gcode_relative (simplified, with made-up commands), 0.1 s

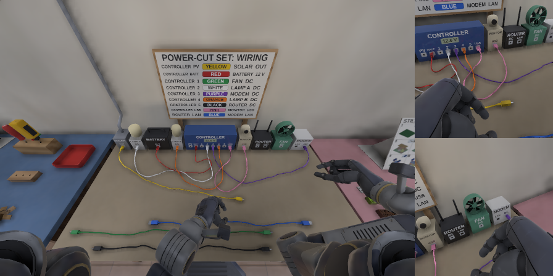R 357 -382 260, 45 56 -69, 78 -63 0, 9, tips 15 30 124, 15 64 125, 6 43 74, -10 40 66, -21 39 59. L 262 -61 125, 2 -57 -82, -100 -3 0, 9, tips 16 -30 124, 16 -64 126, 7 -43 74, -10 -40 66, -22 -39 60. Base. Head 0 46. Camera 111 -1 671, 70 0 -72, 0 -100 0

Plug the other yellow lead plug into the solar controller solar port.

T2 G91 G1 X18.3 Y-6.7 Z-6.4 A0.0 B0.1 C-1.0 S9.0
M100 (base) 0.1 -0.3 0.0
